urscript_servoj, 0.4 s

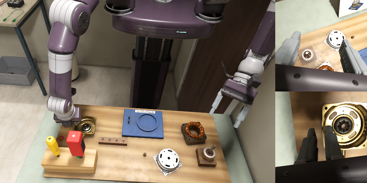R joints 22 77 19 63 -15 37 -16, 402 -360 75, -30 -5 -95, -13 99 -1, 18. L joints 16 33 30 111 127 41 7, 493 193 292, 60 -37 -71, -52 -85 0, 73. Torso joints 970. Base. Camera 867 -122 800, -68 4 -73, -2 100 7
servoj([0.3773, 1.3372, 0.3341, 1.1065, -0.2564, 0.6480, -0.2793]) # right
rq_move(206) # right
servoj([0.2836, 0.5829, 0.5224, 1.9287, 2.2213, 0.7170, 0.1222]) # left
rq_move(57) # left
set_torso([0.970])
set_base([0.000, 0.000, 0.0000])

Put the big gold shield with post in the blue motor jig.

servoj([0.3749, 1.4245, 0.3228, 1.0403, -0.2580, 0.6408, -0.2742]) # right
